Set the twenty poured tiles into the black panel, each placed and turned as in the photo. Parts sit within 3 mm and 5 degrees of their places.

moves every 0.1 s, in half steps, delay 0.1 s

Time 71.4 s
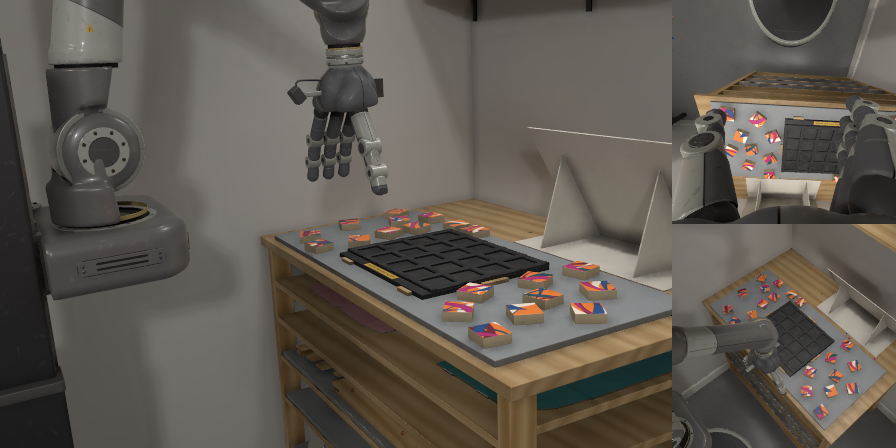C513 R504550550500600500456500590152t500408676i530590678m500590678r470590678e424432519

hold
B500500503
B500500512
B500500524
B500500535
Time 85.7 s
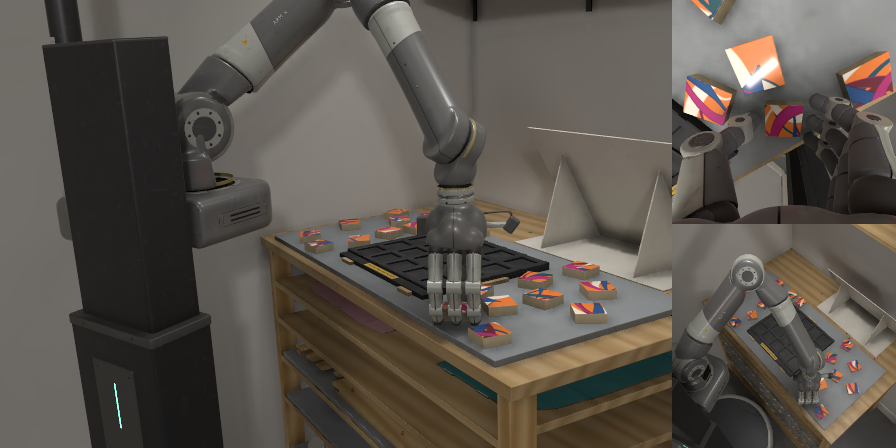C513 R546608545500600498476498403061t500457676i530541678m500541678r470541678e505466600

hold
hold
hold
hold
R500496500t500501500i500499500m500499500r500499500
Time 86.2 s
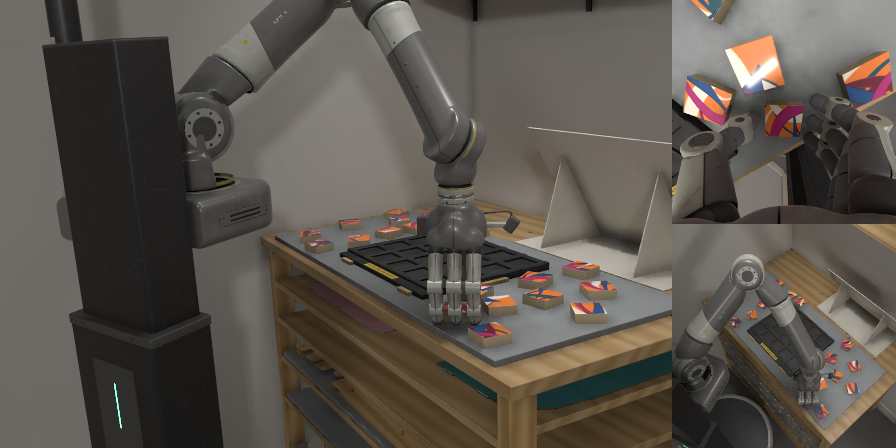C513 R546608545500600498476498403061t500456676i530541678m500541678r470541678e505466600

R500494500t500504500i500498500m500498500r500498500
Rt500506500i500497500m500497500r500497500
Rt500506499i500497500m500497500r500497500
Rt500505500i500495500m500495500r500495500
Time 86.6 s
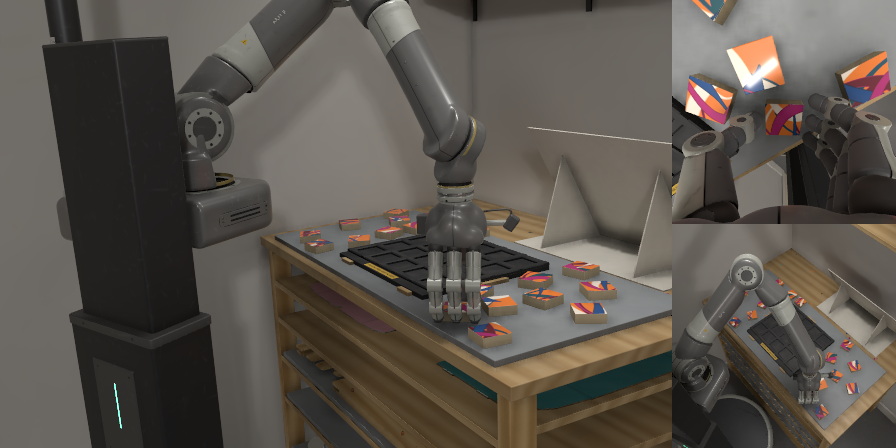C513 R546607545500600498476498403055t500461676i530539678m500539678r470539678e504466600

Rt500505500i500495500m500495500r500495500
Ri500495500m500495500r500495500
Rt500500501i500499500m500499500r500499500
Rt500502500i500499500m500499500r500499500
Rt500505499i500498500m500497500r500498500
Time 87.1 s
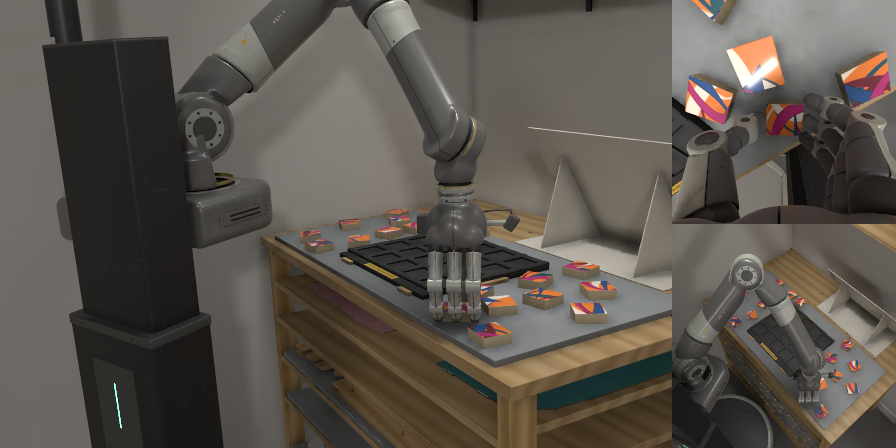C513 R546607545500600497476497403048t500464676i530534678m500535678r470534678e504466600

hold
Rt500506498i500497499m500496499r500497499
Rt500506499m500496499r500497499
hold
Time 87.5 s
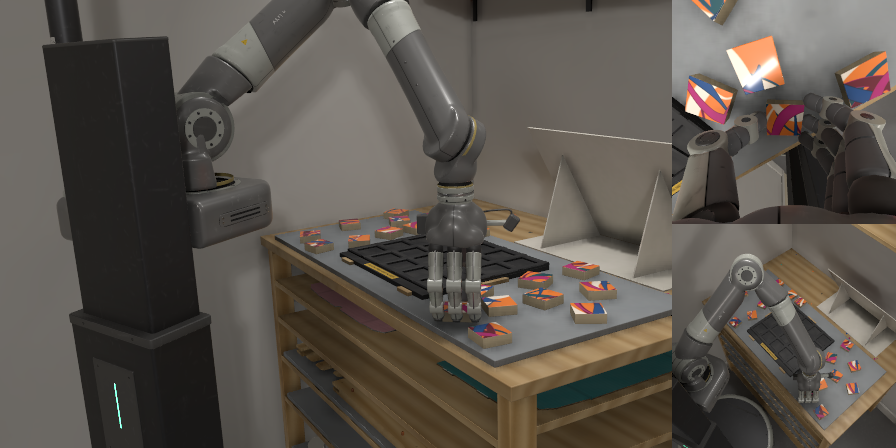C513 R546607545500600497476497403046t500465675i530533678m500535678r470534678e504466600

Rm500496499
hold
R500498500
R500488500
R498478501500498500500
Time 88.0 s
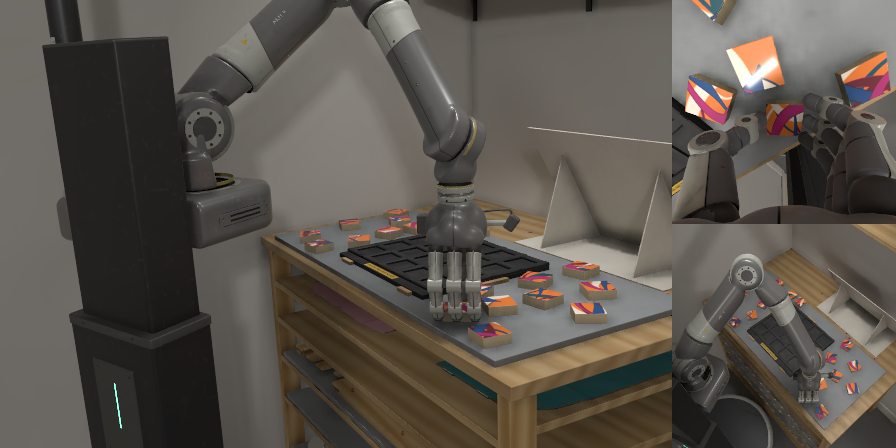C513 R546607545500600497476497403046t500465676i530533678m500535678r470533678e504466600

R496468507500492500500
R495460520500482500500
R490460546500458500500
R481466569501434502500
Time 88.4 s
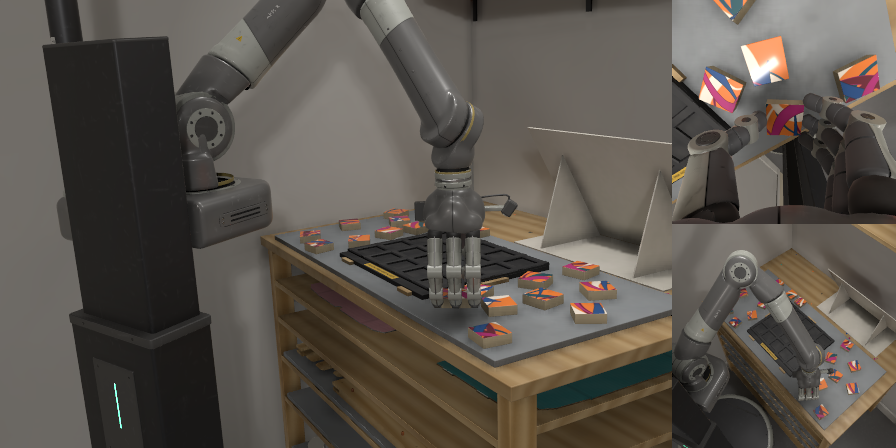C513 R545599548500600497488497401046t500465676i530533678m500535678r470533678e496458601

R478476580499424502500
R476486581498422501500
R478494582500422500500
R478498580502424501500
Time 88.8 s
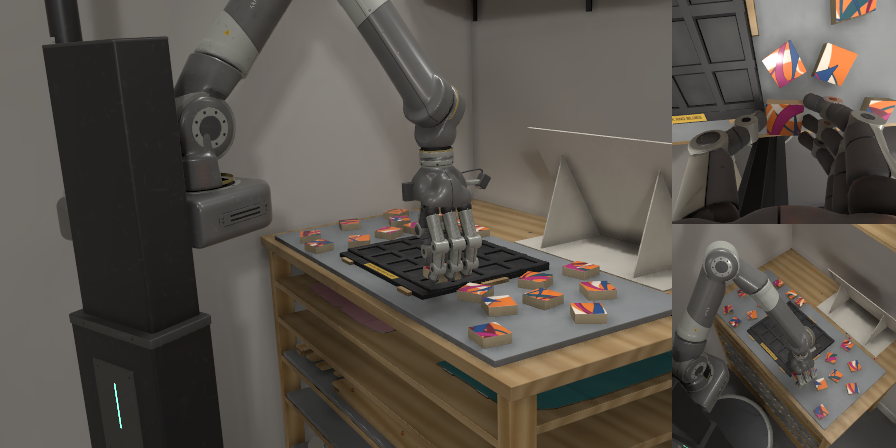C513 R541594564502600497538497408046t500465676i530533678m500535678r470533678e486451602

R478500580502424501500
R478500580501424502500
R478500580500424500500
R478500580502424499500
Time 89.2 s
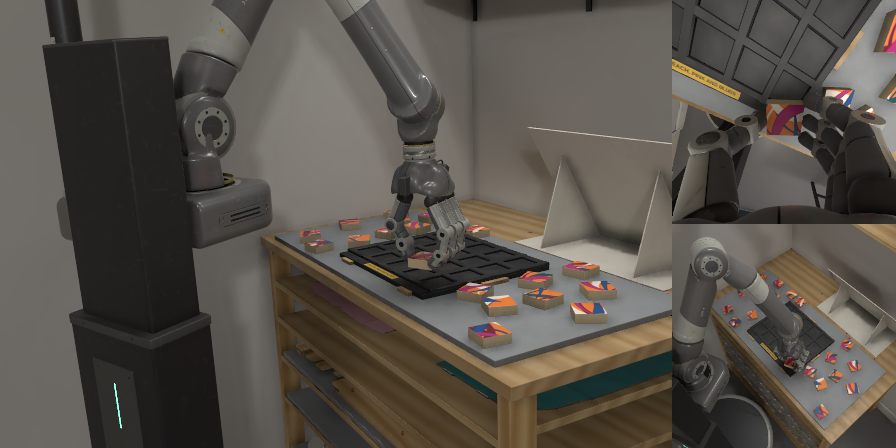C513 R535594585502600498588497452046t500465676i530533678m500535678r470533678e476445600

R478500580502424501500
R478500580500424500500
R478506580500424500500
R479514576502428501500
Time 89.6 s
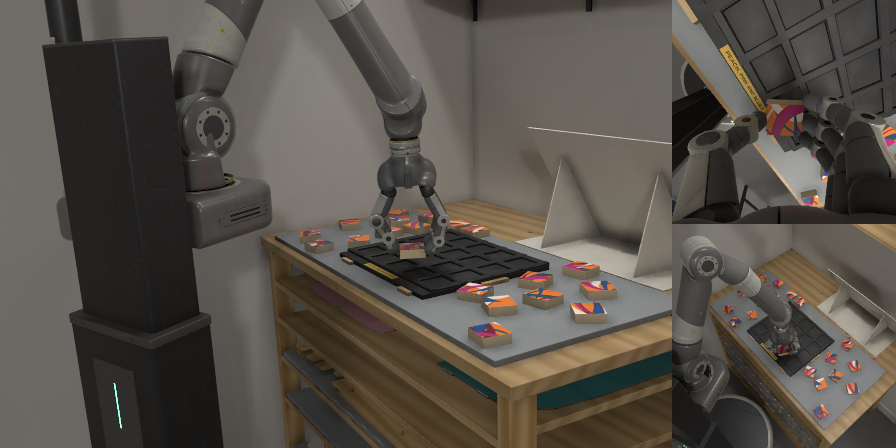C513 R530595603503600500599497511046t500465676i530533678m500535678r470533678e473444601

R487522551502450501500
R493526527502474499500
R497522511502490499500
R498516501
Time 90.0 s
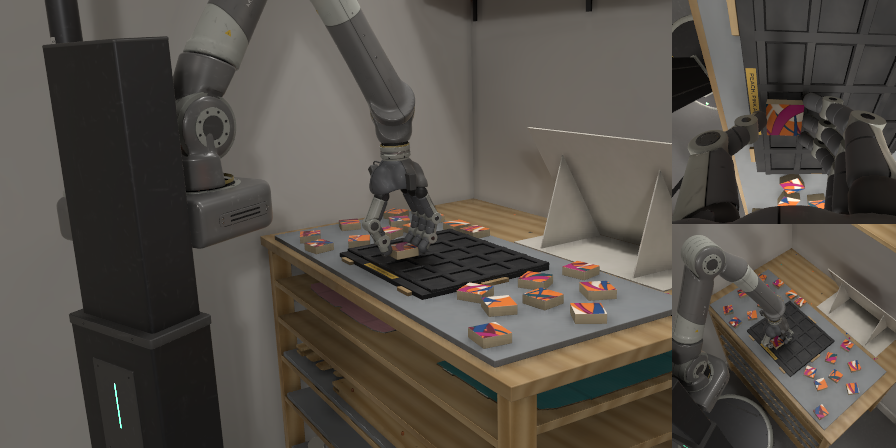C513 R528600613502600502590497543046t500465676i530533678m500535678r470533678e476446603

R501510498
hold
hold
hold
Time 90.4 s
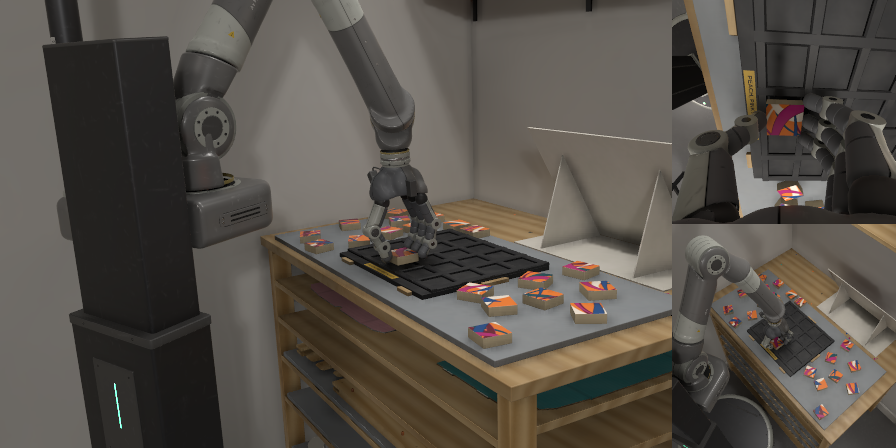C513 R528601613502600502590497543046t500465676i530533678m500535678r470533678e478447603

R500504500
R500508500
R500508500
R500508500
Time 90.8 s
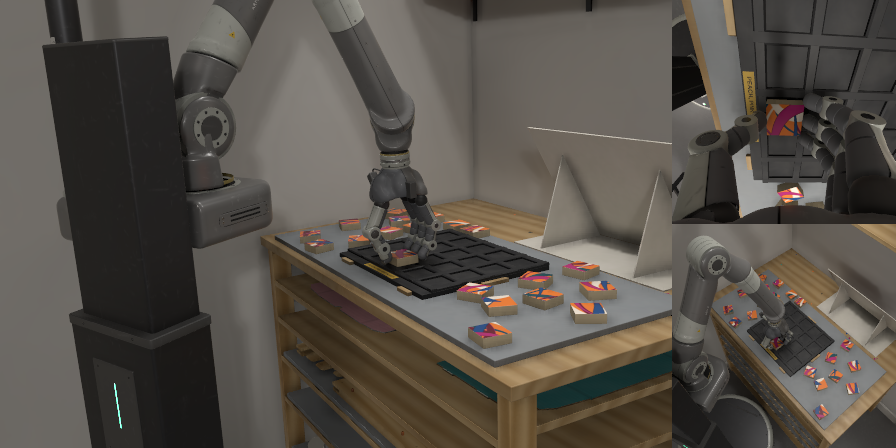C513 R528603613502600502590497543046t500465676i530533678m500535678r470533678e478447603

R500506500
R500504500
R500502500
hold
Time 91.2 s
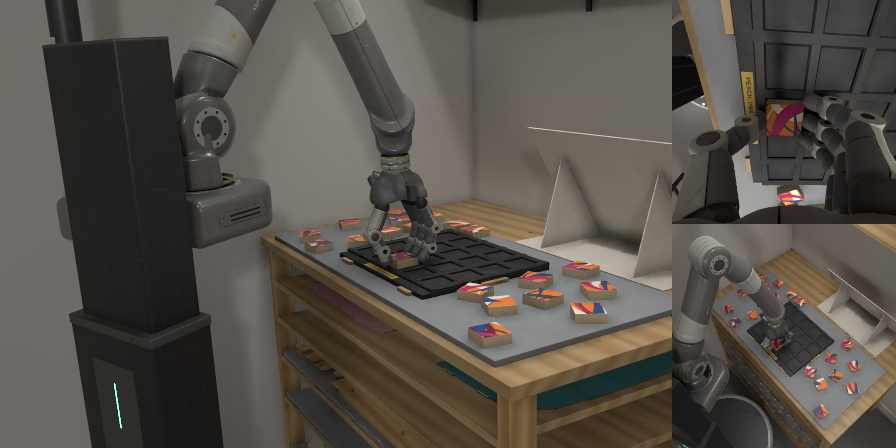C513 R528604613502600502590497543046t500465676i530533678m500535678r470533678e480448603

hold
Rt500503499i500499500m500498500r500499500
Rt500499500i500499500m500499500r500499500
Rt500498500i500502500m500502500r500502500
Rt500498500i500503500m500503500r500503500
hold
Rt500499500i500501500m500501500r500501500
R500494500t500498500m500499500
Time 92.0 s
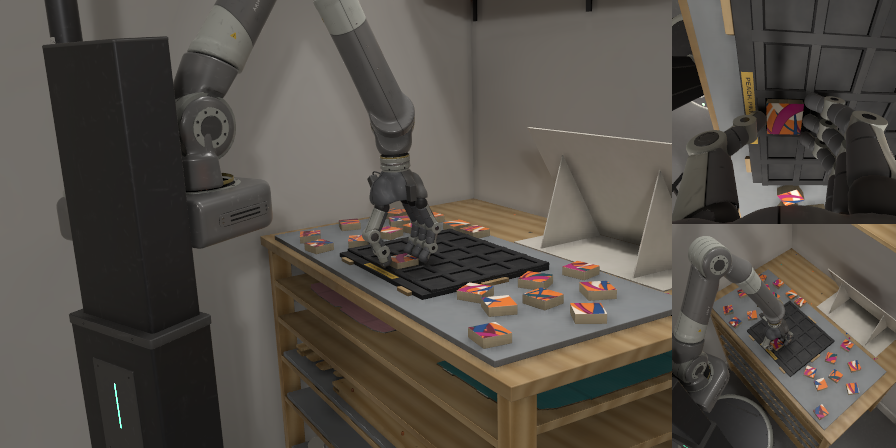C513 R528604613502600502590497543051t500463676i530536678m500537678r470536678e480448603

R500484500m500499500
R503472495498502501500t500497500i500502500m500501500r500502500
R511462487498508501500
R531464469500522500500m500502500
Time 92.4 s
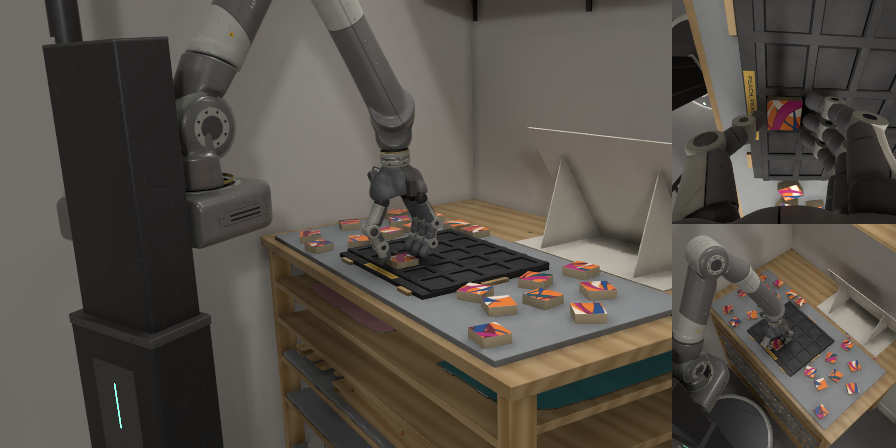C513 R528599612502600502591497542053t500461676i530536678m500537678r470536678e475445602

R559476441500540500500i500502500r500502500
R575488424500552500500t500499500r500501500
R580496421500556500500
R578498419498556501500e547528506
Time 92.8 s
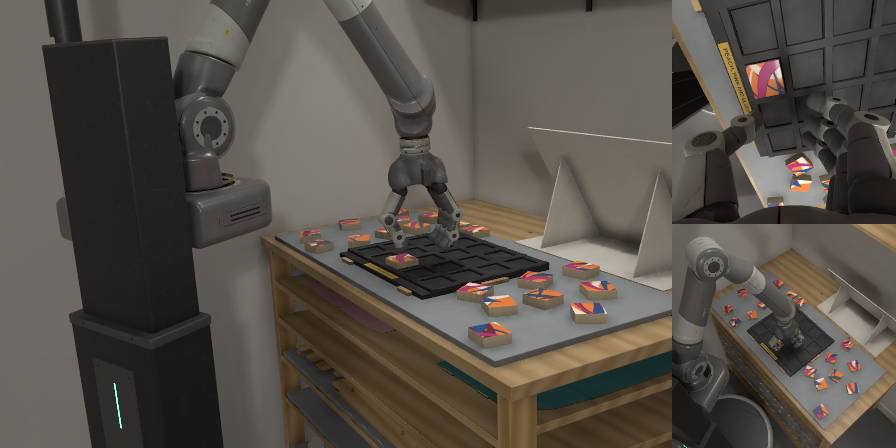C513 R539594601503600501599497516055t500460676i530538678m500538678r470538678e479446599

R578500419498556501500e550532508
R580500419499556498500e552536503
R580500419499554498500
R578500419499554498500
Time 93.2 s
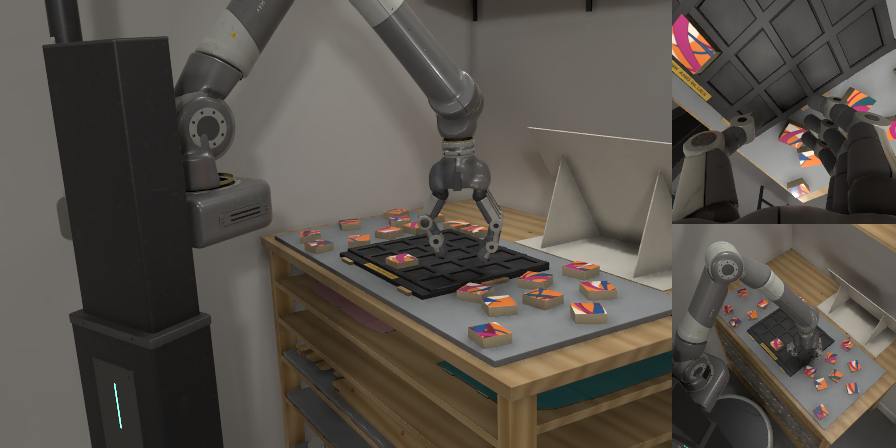C513 R557594583502600500596498472055t500460676i530539678m500538678r470538678e490453600

R578500419499556498500
R578502419500556500500
R578506421500554500500
R564512436499544498500
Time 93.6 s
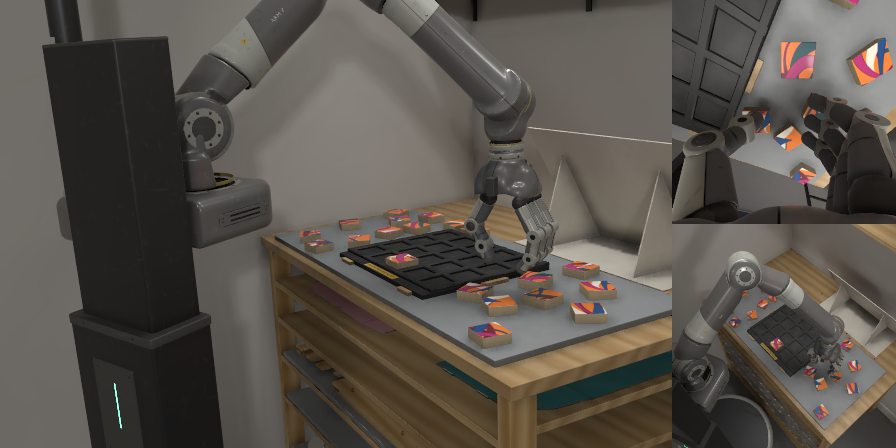C513 R577595562501600499571498430055t500460676i530539678m500538678r470538678e507468597

R539520459499526498500
R516518481499512498500
R503514497
R501508502
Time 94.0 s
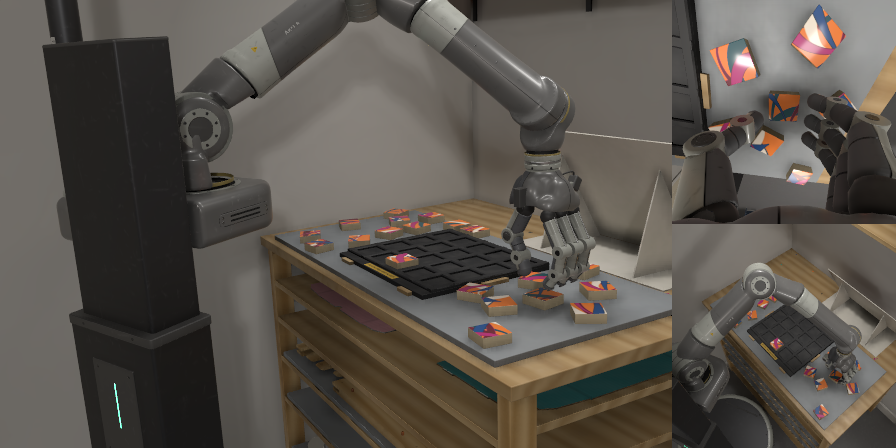C513 R585598554500600498557498418055t500460676i530539678m500538678r470538678e513473595

hold
hold
hold
R500514500
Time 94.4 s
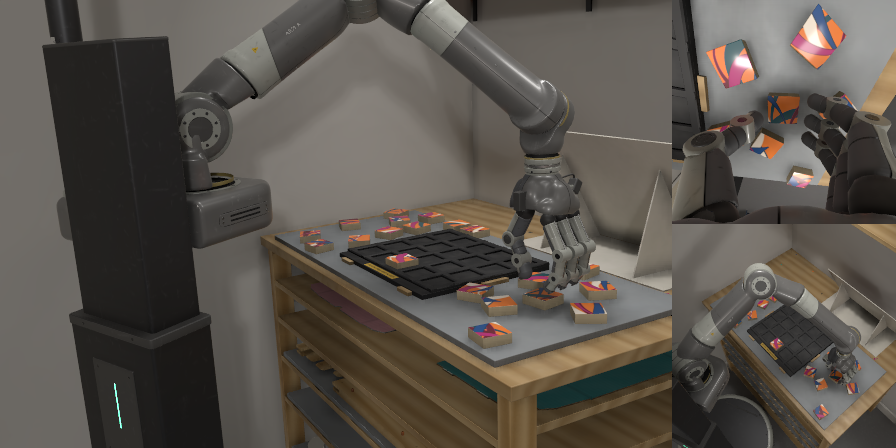C513 R585599555501600498557498418055t500460676i530539678m500538678r470538678e513474595

R500528500499498498500
R500532500
R500526500
R498518501
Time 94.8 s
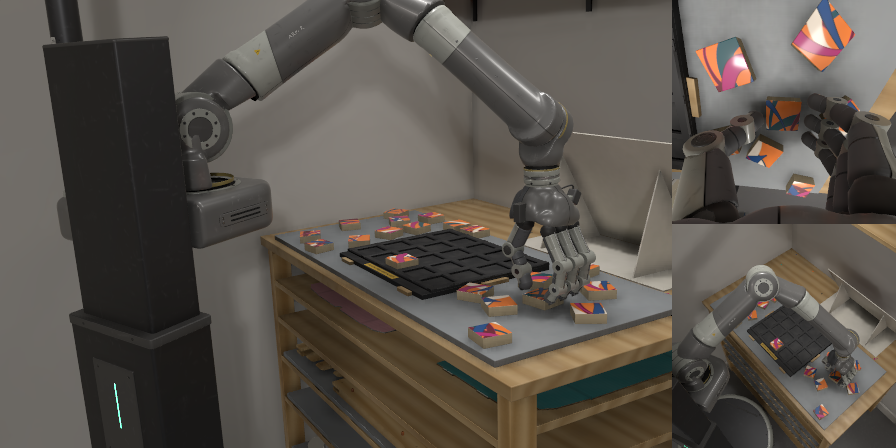C513 R585605554502600498558497418055t500460676i530539678m500538678r470538678e515477595

R500512500
R500504500
hold
Rt500504500i500496500m500496500r500496500
